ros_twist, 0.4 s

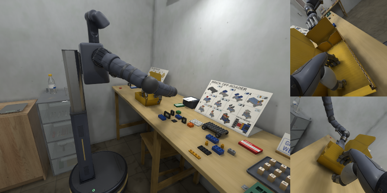R 500 -157 87, 2 49 -87, 2 87 49, 45, tips 15 17 124, 21 77 125, 4 76 125, -13 78 122, -27 79 109. L 505 78 17, 1 0 -100, -7 100 0, 56, tips 16 -12 124, 21 -82 125, 4 -84 125, -13 -86 122, -28 -88 109. Base. Camera -94 -1082 477, 44 84 -32, 89 -45 3

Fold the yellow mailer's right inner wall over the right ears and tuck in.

right_twist: {linear: {x: 0.015, y: 0.119, z: 0.000}, angular: {x: 0.33, y: -0.17, z: 0.00}}
right_gripper: {position: 0.045}
right_thumb: {thumb_x: 0.000, thumb_y: 0.000, thumb_z: 0.000}
right_index: {index_x: 0.000, index_y: 0.000, index_z: 0.000}
right_middle: {middle_x: 0.000, middle_y: 0.000, middle_z: 0.000}
right_ring: {ring_x: 0.000, ring_y: 0.000, ring_z: 0.000}
right_little: {little_x: 0.000, little_y: 0.000, little_z: 0.000}
left_twist: {linear: {x: 0.000, y: 0.000, z: 0.000}, angular: {x: 0.00, y: 0.00, z: 0.00}}
left_gripper: {position: 0.061}
left_thumb: {thumb_x: 0.000, thumb_y: 0.000, thumb_z: 0.000}
left_index: {index_x: 0.000, index_y: 0.000, index_z: 0.000}
left_middle: {middle_x: 0.000, middle_y: 0.000, middle_z: 0.000}
left_ring: {ring_x: 0.000, ring_y: 0.000, ring_z: 0.000}
left_little: {little_x: 0.000, little_y: 0.000, little_z: 0.000}
cmd_vel: {linear: {x: 0.000, y: 0.000}, angular: {z: 0.000}}
